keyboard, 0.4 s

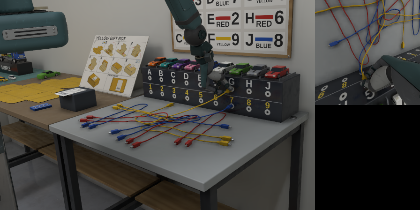R 229 310 1187, 83 55 1, -51 76 39, 0, tips 17 37 124, 16 57 125, 6 45 64. Base. Camera 407, -2 28 96, 100 7 0

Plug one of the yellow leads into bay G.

> d5 r2 w4 k1 q1 j1
